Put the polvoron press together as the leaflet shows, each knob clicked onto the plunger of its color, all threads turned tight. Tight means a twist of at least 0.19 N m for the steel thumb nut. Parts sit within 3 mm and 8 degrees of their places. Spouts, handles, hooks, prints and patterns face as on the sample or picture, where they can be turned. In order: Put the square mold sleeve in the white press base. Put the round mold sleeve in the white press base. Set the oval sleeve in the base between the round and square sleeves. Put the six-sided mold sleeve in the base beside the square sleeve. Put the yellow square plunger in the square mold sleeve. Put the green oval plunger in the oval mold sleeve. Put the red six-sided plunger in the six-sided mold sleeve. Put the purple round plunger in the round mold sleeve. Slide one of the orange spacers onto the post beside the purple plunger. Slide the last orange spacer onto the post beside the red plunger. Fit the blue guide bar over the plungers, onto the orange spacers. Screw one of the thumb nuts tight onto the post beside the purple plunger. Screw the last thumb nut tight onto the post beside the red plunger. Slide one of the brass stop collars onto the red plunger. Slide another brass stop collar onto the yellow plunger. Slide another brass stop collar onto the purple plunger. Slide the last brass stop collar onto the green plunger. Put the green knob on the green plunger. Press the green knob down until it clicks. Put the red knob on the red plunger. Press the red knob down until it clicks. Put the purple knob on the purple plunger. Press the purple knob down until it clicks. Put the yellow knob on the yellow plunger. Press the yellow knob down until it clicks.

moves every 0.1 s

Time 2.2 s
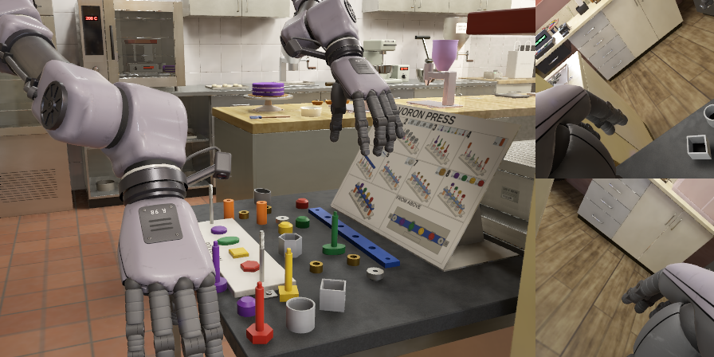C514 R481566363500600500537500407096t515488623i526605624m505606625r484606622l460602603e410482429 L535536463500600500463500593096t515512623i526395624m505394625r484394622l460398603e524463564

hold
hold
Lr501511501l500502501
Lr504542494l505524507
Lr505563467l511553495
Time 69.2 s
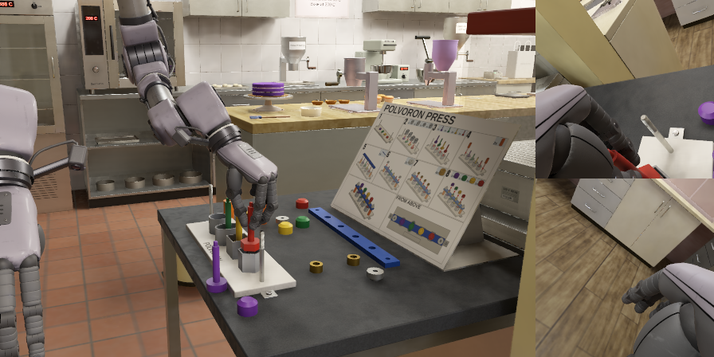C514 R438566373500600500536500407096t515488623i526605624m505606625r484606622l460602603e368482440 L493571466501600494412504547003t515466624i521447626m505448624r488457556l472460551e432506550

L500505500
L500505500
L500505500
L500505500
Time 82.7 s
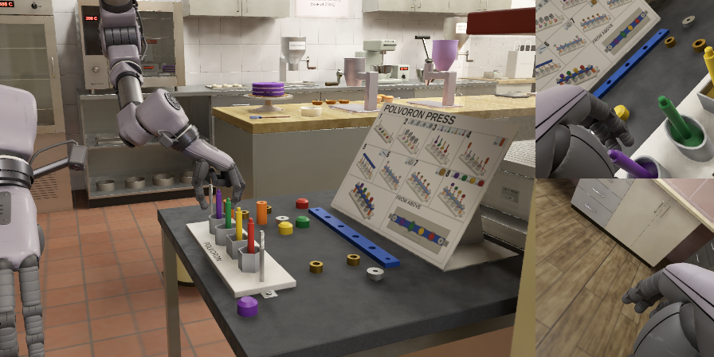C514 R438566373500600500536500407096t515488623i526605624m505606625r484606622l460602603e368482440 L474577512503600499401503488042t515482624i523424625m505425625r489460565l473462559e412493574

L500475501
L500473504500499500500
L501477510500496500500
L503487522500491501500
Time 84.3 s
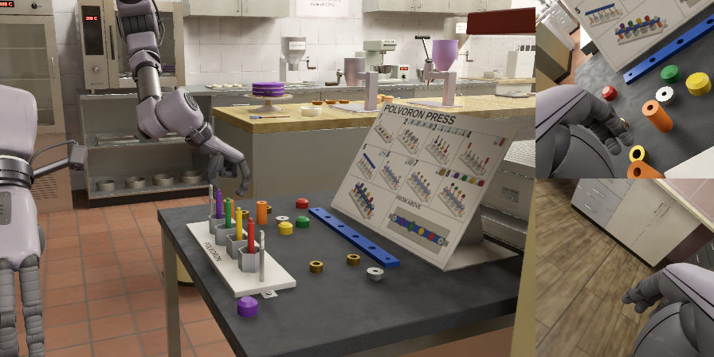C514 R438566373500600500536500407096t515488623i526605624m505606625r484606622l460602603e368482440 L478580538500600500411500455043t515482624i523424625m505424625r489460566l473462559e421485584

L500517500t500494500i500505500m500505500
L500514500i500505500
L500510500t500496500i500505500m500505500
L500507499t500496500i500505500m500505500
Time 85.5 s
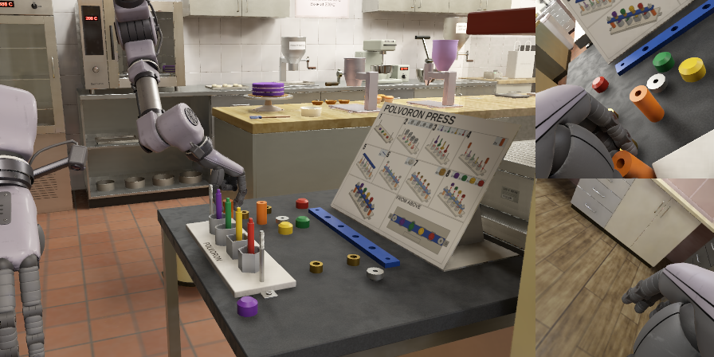C514 R438566373500600500536500407096t515488623i526605624m505606625r484606622l460602603e368482440 L478587538500600500411500455018t515473625i522438625m505440626r489460566l473462559e420489581

Lt501483495i499509498m500504497r500500497l500500497
Li499509497m500506497
Lt501484495i499510497r500500497l500500498
Li499511497m500507498r500500497l500500498
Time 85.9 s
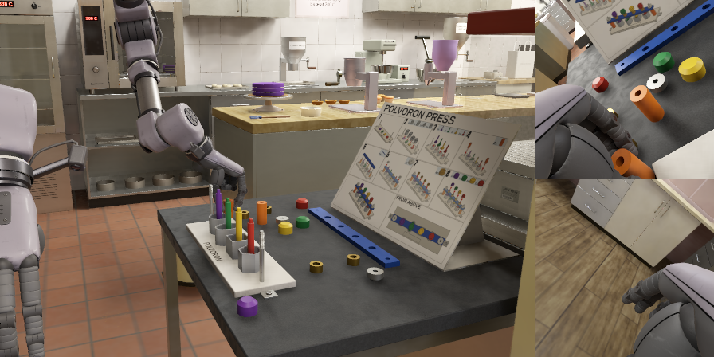C514 R438566373500600500536500407096t515488623i526605624m505606625r484606622l460602603e368482440 L478587538500600500411500455015t514470624i522439626m505440625r489460563l473462557e420489581

Lt502484496l500500498
Lm500507497r500500497l500500498
Lt503483495i499511496r500499497l500499498
L500499500t503482494l500499498
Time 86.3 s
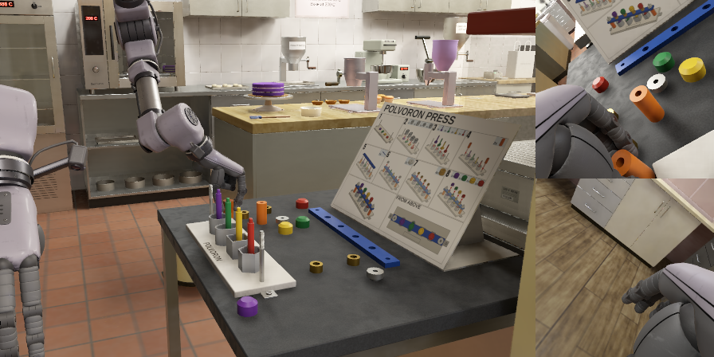C514 R438566373500600500536500407096t515488623i526605624m505606625r484606622l460602603e368482440 L478587538500600500411500455015t514470625i522439626m505441625r489460559l473462554e420489581

L500489500t503481494r500499498l500499498
L500477499m500507497r500499498l500499498
L499464498500501500500t503481494i499512496
L498456497t503480494r500499499l500499499
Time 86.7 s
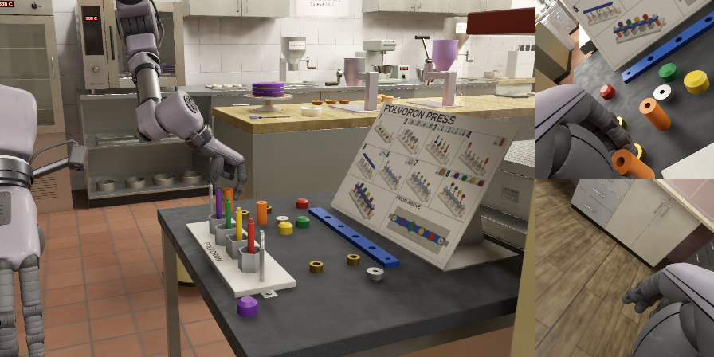C514 R438566373500600500536500407096t515488623i526605624m505606625r484606622l460602603e368482440 L477578537500600500410500456015t514470624i522439626m505441625r488458556l472461551e421484585

L496455494500503500500t503479493i499513496m500508496r500499499
L493457489500504500500
L489470483500506500500
L486483478500508500500
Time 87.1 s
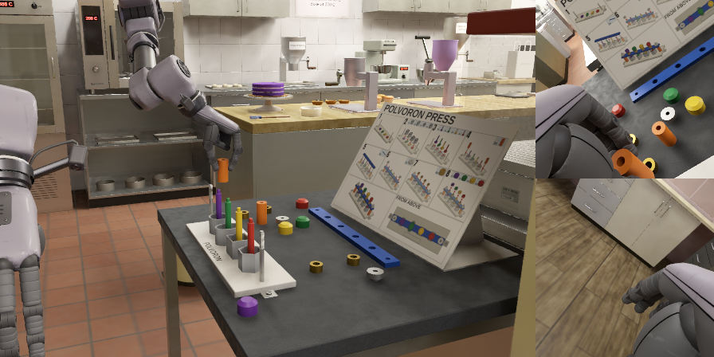C514 R438566373500600500536500407096t515488623i526605624m505606625r484606622l460602603e368482440 L475562534500600500409500459015t514470624i522439626m505441625r488457555l472460551e419478590

L485492476500509500500
L487498478500508500500
L492500486500506500500
hold
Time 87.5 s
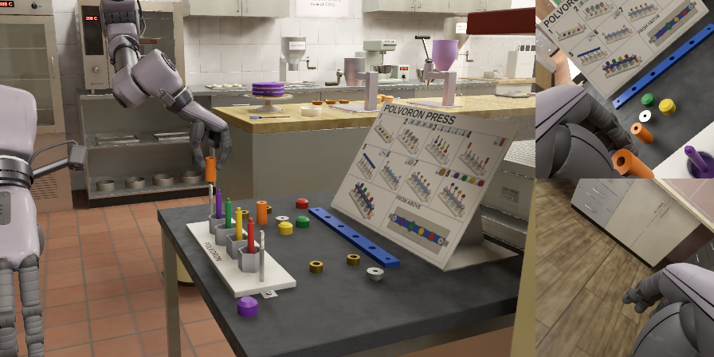C514 R438566372500600500536500407096t515488623i526605624m505606625r484606622l460602603e368482440 L469559525500600500404500471015t514470624i522439626m505441625r488457555l472460551e409482585

L500500500
hold
hold
L500502502497500498500
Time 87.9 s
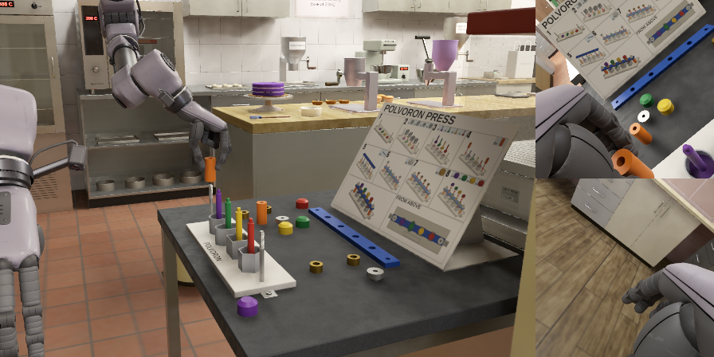C514 R438566373500600500536500407096t515488623i526605624m505606625r484606622l460602603e368482440 L469559525500600500404500472015t514470624i522439626m505441625r488457555l472460551e409482585

L499504503495500497500
L499505503
L500505501
L500505499
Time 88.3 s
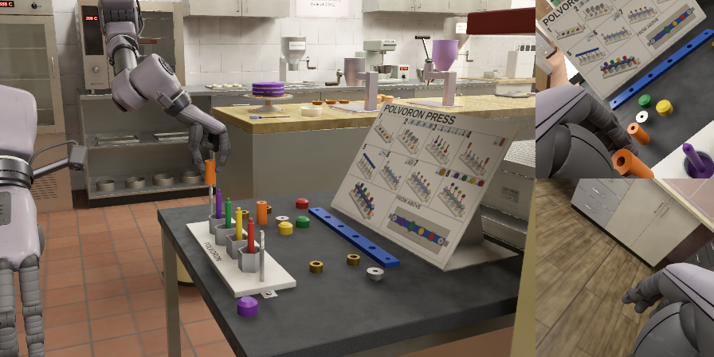C514 R438566373500600500536500407096t515488623i526605624m505606625r484606622l460602603e368482440 L469561525503600496404502472015t514470624i522439626m505441625r488457555l472460551e408481586

L500505500
L500505500
L500505500
L500505500
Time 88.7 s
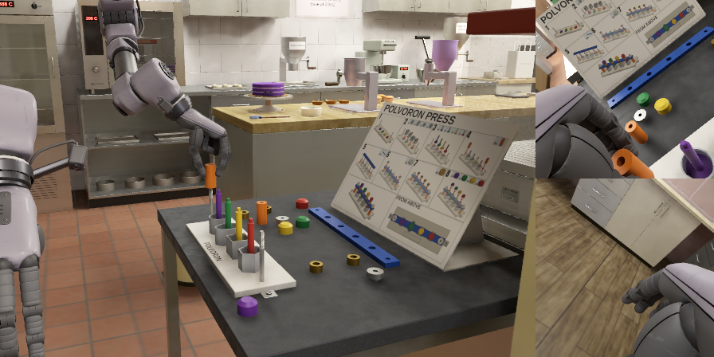C514 R438566373500600500536500407096t515488623i526605624m505606625r484606622l460602603e368482440 L469563525503600496404502472015t514470624i522439626m505441625r488457555l472460551e408482586

L500505500
hold
hold
hold
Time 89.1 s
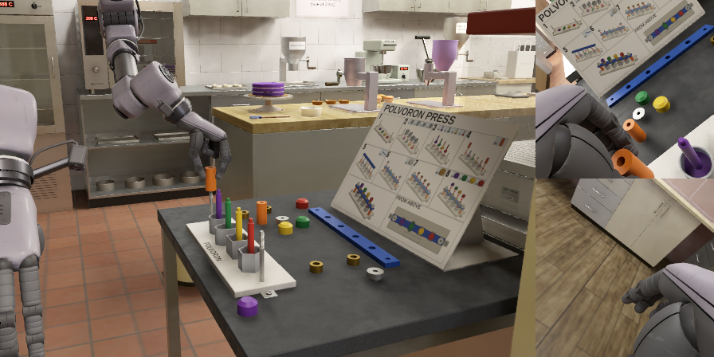C514 R438566373500600500536500407096t515488623i526605624m505606625r484606622l460602603e368482440 L469565525503600496404502472015t514470624i522439626m505441625r488457555l472460551e408482585

L500509500
L500519500
L500525500
L500528500
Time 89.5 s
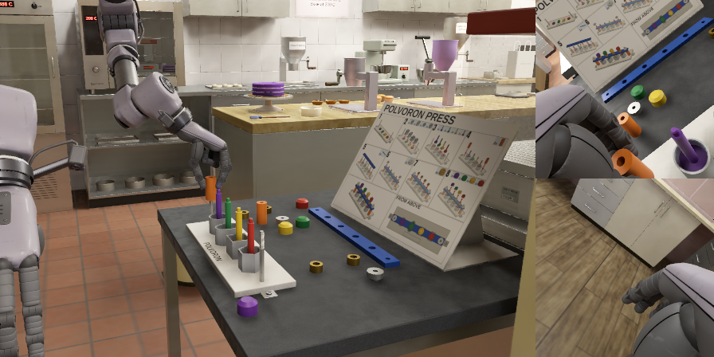C514 R438566373500600500536500407096t515488623i526605624m505606625r484606622l460602603e368482440 L469571525503600496404502472015t514470624i522439626m505441625r488457555l472460551e409485583

L500528500
L500527500
L500521500
L500514500
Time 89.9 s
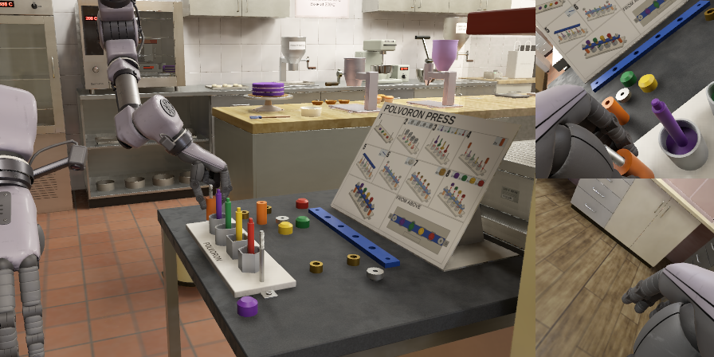C514 R438566373500600500536500407096t515488623i526605624m505606625r484606622l460602603e368482440 L469582525503600496404502472015t514470624i522439626m505441625r488457555l472460551e410489578

L500507500
hold
Lt504479493i499513495m500507497
hold
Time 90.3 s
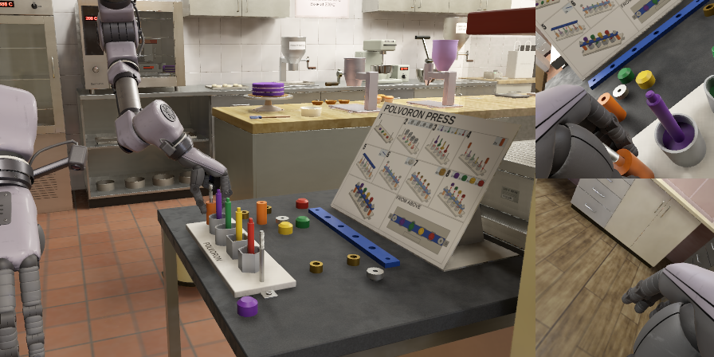C514 R438566373500600500536500407096t515488623i526605624m505606625r484606622l460602603e368482440 L469584525503600496404502472015t514470624i522439626m505441625r488457555l472460551e410490578

Lt503484496i499510497m500505498
Lt501494499i500503499m500502499
L500499500t499500500i500499500m500499500
Lt499500500
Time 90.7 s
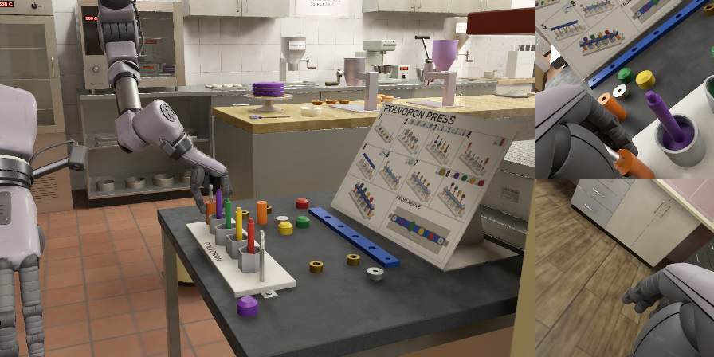C514 R438566373500600500536500407096t515488623i526605624m505606625r484606622l460602603e368482440 L469584525503600496404502472017t514471625i522438626m505440625r488457555l472460551e410490578

Lt500500499i500499500m500499500
Lt500501500
Lt500503500i500497500m500497500
L500499500t501506500i501493500m500492500r500501503l500501502
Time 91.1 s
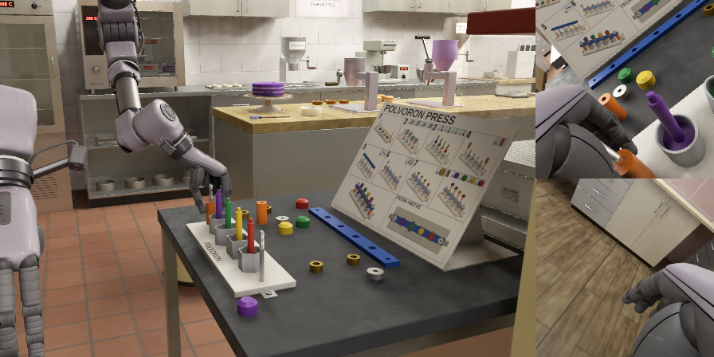C514 R438566373500600500536500407096t515488623i526605624m505606625r484606622l460602603e368482440 L469584525503600496404502472020t514473625i522437626m505439625r488457555l472460551e410490578

L500496500t501508500i501490499m500490500r500501505l501502505
L500485500t501509500i501490499m500489500r500501506l501502506
L500472501i501493500m500492500r500501506l500501505
L501462501t500503500i500496500r500501505l500500503
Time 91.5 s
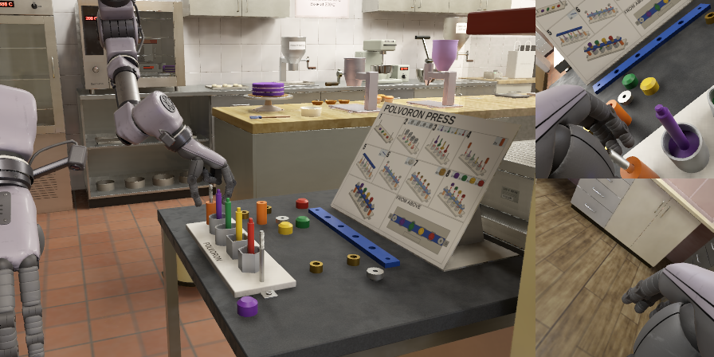C514 R438566373500600500536500407096t515488623i526605624m505606625r484606622l460602603e368482440 L469577525503600496404502472042t515483625i523425625m505426625r489459562l473462557e409487580

L504460501r500501504l500500502
L517470505501500500500
L531485510t500499500
L544495513502500501500
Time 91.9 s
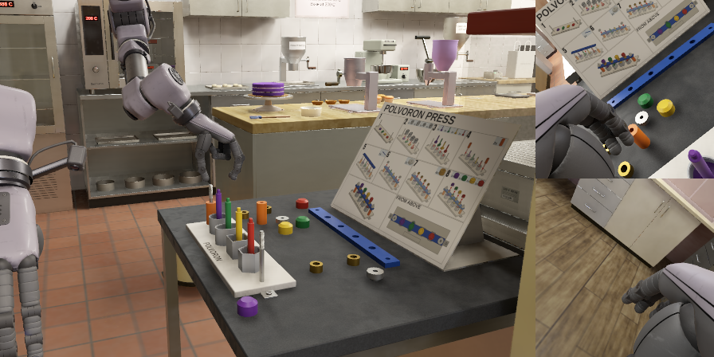C514 R438566373500600500536500407096t515488623i526605624m505606625r484606622l460602603e368482440 L476565528503600496404502472044t515483625i523424625m505424625r489460566l473462559e418481588

L548503514502500502500
L545515514503500502500
L536525512
L522530506
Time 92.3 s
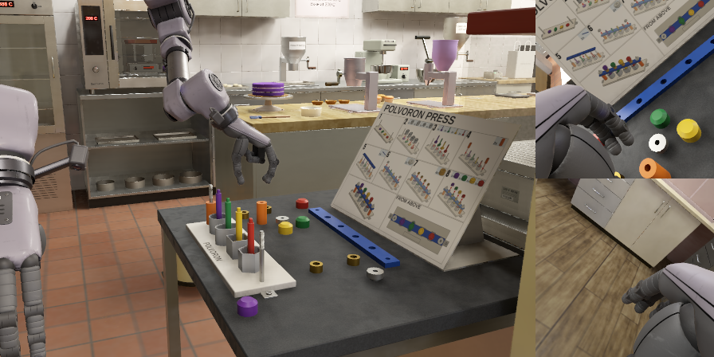C514 R438566373500600500536500407096t515488623i526605624m505606625r484606622l460602603e368482440 L494571533500600499404500472044t515482625i523424625m505424625r489460566l473462559e441478589

L511529503
L502519501
L500506500
hold
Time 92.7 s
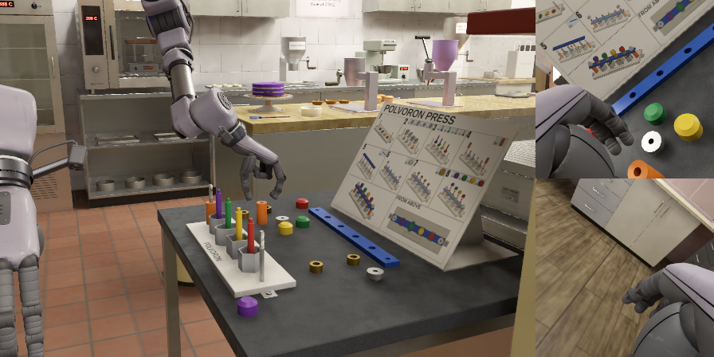C514 R438566373500600500536500407096t515488623i526605624m505606625r484606622l460602603e368482440 L497579534500600500404500472044t515482625i523424625m505424625r489460566l473462559e440483585

L500500500
L499501500t500498500i500502500m500502500
L500508500t500494500i500505500m500505500
L500514500
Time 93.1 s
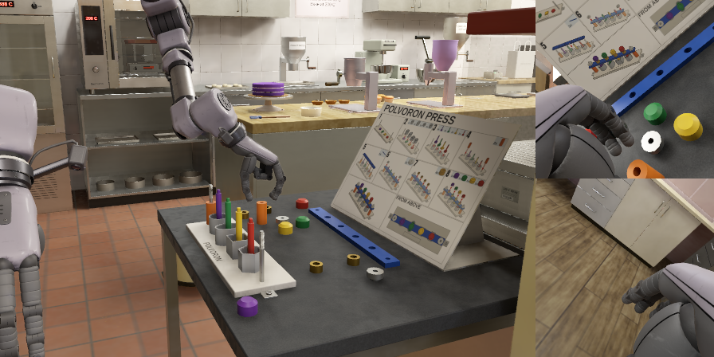C514 R438566373500600500536500407096t515488623i526605624m505606625r484606622l460602603e368482440 L497580534500600500404500472039t515480625i523426625m505426625r489460566l473462559e439484584

L500516500t500495500i500505500m500505500
L500514500t500495500i500505500m500505500
L500511500t500495500i500505500m500505500
L500507500t500495500i499505500m500505500
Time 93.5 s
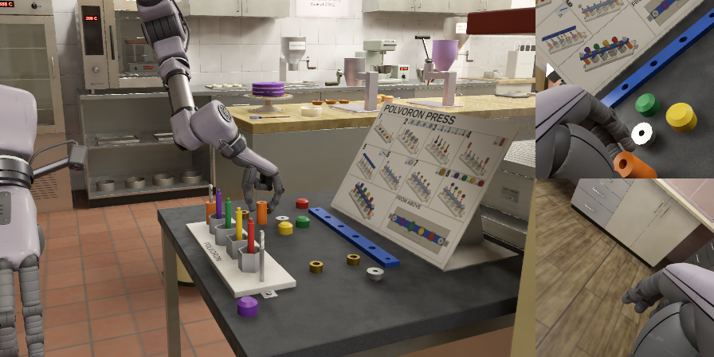C514 R438566373500600500536500407096t515488623i526605624m505606625r484606622l460602603e368482440 L497586534500600500404500472026t515474625i522432625m505433625r489460566l473462559e437488581

L500504500t500495500i499505500m500505500
Lt500495500i499505500m500505500
Lt500495500i499506500m500505500
Lt500500499i500501500m500502500
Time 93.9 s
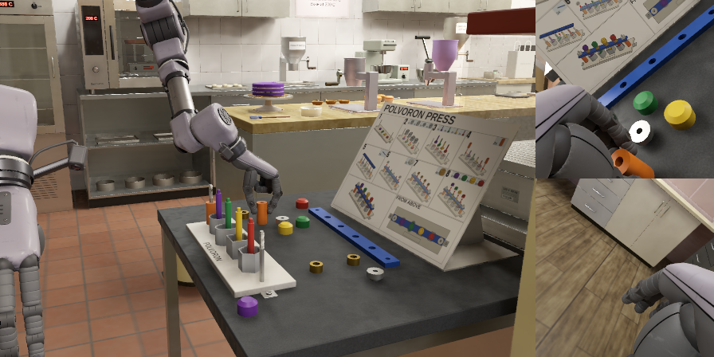C514 R438566373500600500536500407096t515488623i526605624m505606625r484606622l460602603e368482440 L497587534500600500404500472018t515470625i522437626m505438626r489460566l473462559e437488580

Lt501491497i500504498m500503498r500500499
Lt502483494i499507497m500506497r500500497l500500498
Lt502477493i499510497m500508496
Lt502479493i499510497r500500497l500500497
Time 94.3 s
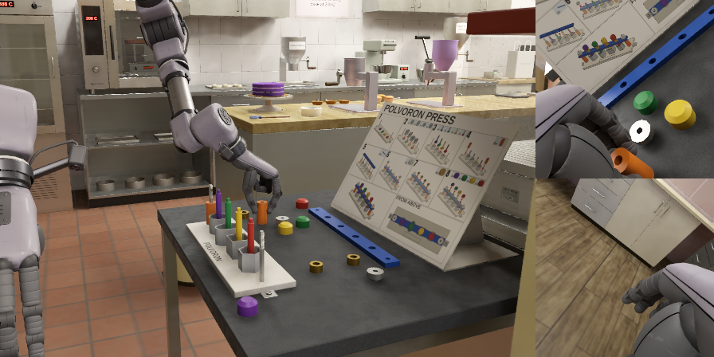C514 R438566373500600500536500407096t515488623i526605624m505606625r484606622l460602603e368482440 L497587534500600500404500472015t515469624i522437625m505438625r489460564l473462558e437488580

L500498499m500509496r500500497
L500487496t502482494i499512496l500500498
L500474491500501500500r500500497l500500498
L501466480500503500500
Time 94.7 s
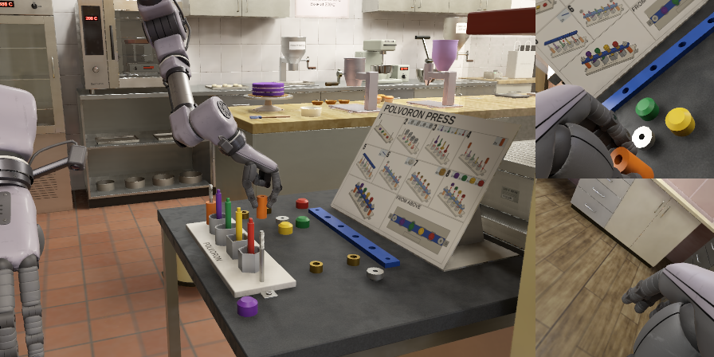C514 R438566373500600500536500407096t515488623i526605624m505606625r484606622l460602603e368482440 L497582532500600500404500472015t515468624i522437625m505438625r489460560l473462555e438486582

L501464468501505500500r500499497l500499498
L501466458500506500500
L501471454500507500500
L500476451500508501500r500499498l500499498
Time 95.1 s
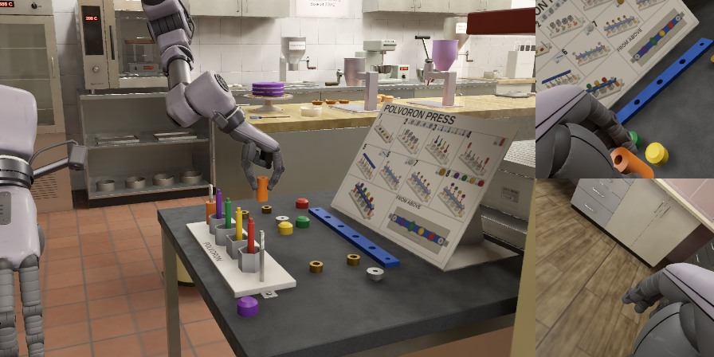C514 R438566373500600500536500407096t515488623i526605624m505606625r484606622l460602603e368482440 L497568516500600500402500480015t515468624i522437625m505438625r488459557l473461553e441487580

L500480449500508500500
L501483449500508500500
L500485448500508500500
L500487448500508500500
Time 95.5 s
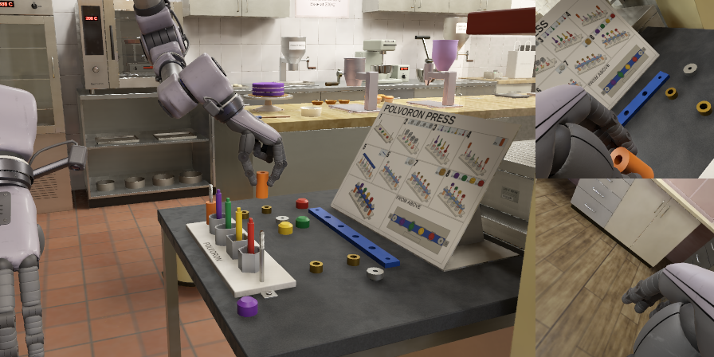C514 R438566373500600500536500407096t515488623i526605624m505606625r484606622l460602603e368482440 L497560495500600500400500492015t515468624i522437625m505438625r488458556l472461551e438498566

L500489446500508500500
L501492446499508500500
L501494447499508500500
L501497446500509500500
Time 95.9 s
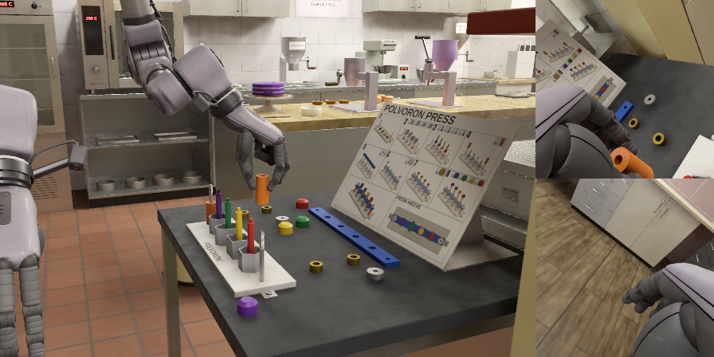C514 R438566373500600500536500407096t515488623i526605624m505606625r484606622l460602603e368482440 L497556472500600500400500504015t515468624i522437625m505438625r488458556l472461551e434507546

L501501448500508500500
L500507458500506500500
L500510472500505500500
L500508485
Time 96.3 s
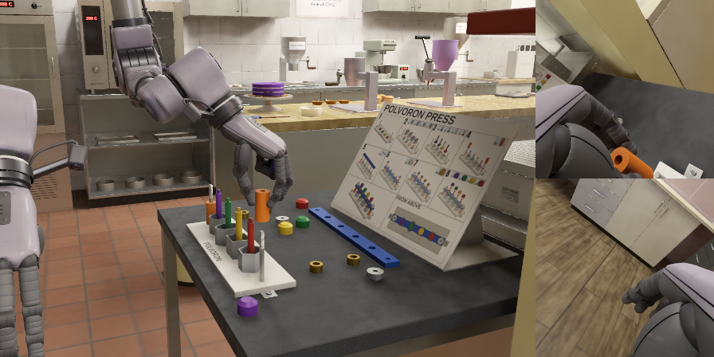C514 R438566373500600500536500407096t515488623i526605624m505606625r484606622l460602603e368482440 L497559454500600501401499514015t515468624i522437625m505438625r488458556l472461551e432510528

L500503495
hold
hold
L500500500499500499500
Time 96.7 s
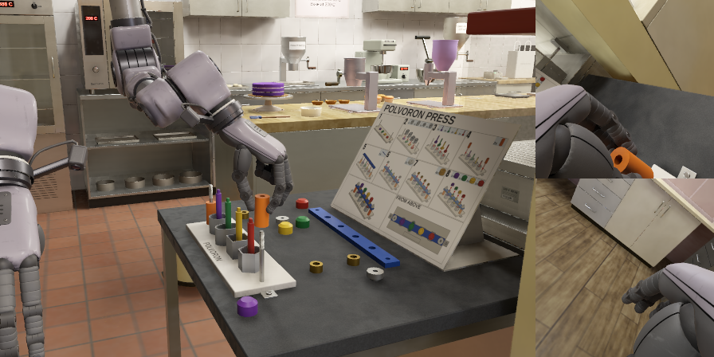C514 R438566373500600500536500407096t515488623i526605624m505606625r484606622l460602603e368482440 L497559453500600500401500515015t515468624i522437625m505438625r488458556l472461551e432511527

L500501501498500498500
L499504502498500498500
L499505502
L499506501
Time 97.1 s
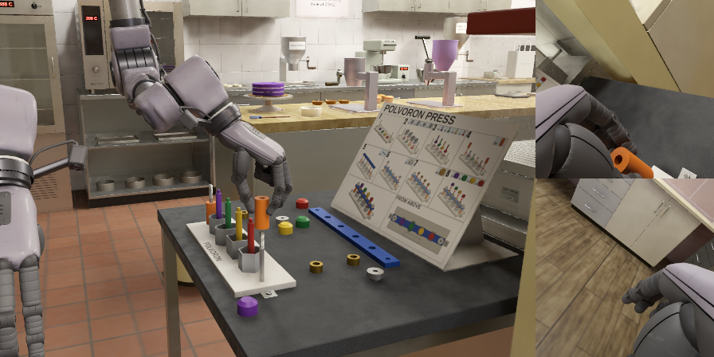C514 R438566373500600500536500407096t515488623i526605624m505606625r484606622l460602603e368482440 L497560453502600498401502515015t515468624i522437625m505438625r488458556l472461551e431511529

L500505500
L500505500
L500505500
L500505500
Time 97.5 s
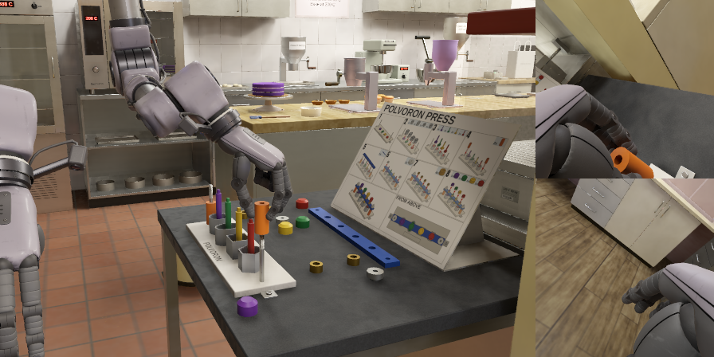C514 R438566373500600500536500407096t515488623i526605624m505606625r484606622l460602603e368482440 L497563453502600498401502515015t515468624i522437625m505438625r488458556l472461551e431511529

L500505500
L500505500
hold
hold
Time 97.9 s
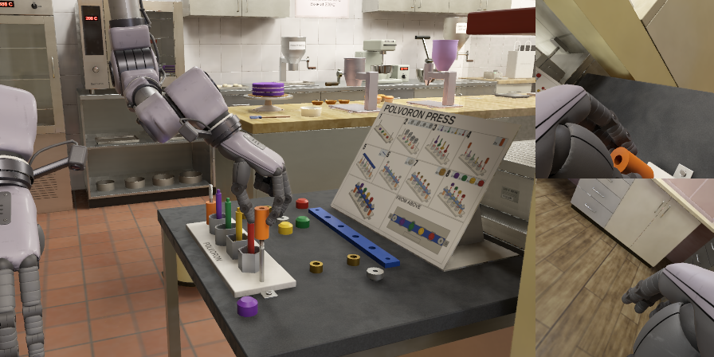C514 R438566373500600500536500407096t515488623i526605624m505606625r484606622l460602603e368482440 L497565453502600498401502515015t515468624i522437625m505438625r488458556l472461551e431511529

hold
L500509500
L500519500
L500526500
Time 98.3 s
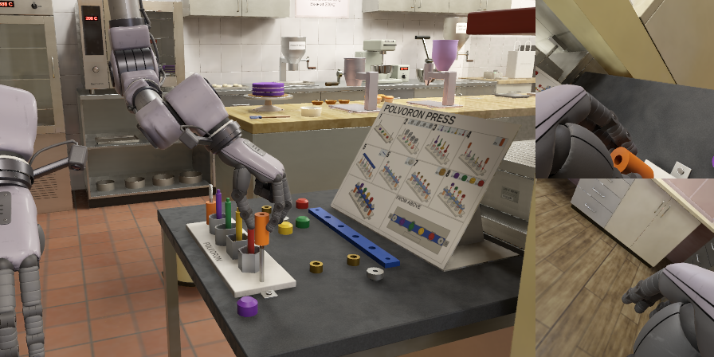C514 R438566373500600500536500407096t515488623i526605624m505606625r484606622l460602603e368482440 L497569453502600498401502515015t515468624i522437625m505438625r488458556l472461551e431511528

L500528500
L500529500
L500528501
L500522501
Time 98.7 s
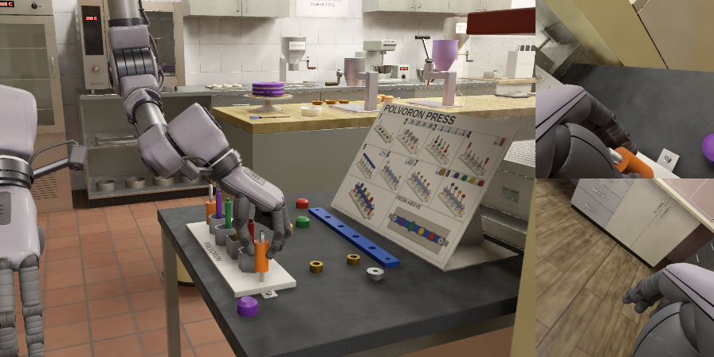C514 R438566373500600500536500407096t515488623i526605624m505606625r484606622l460602603e368482440 L497579453502600498401502515015t515468624i522437625m505438625r488458556l472461551e431511525

L500515501
L500507500
hold
hold
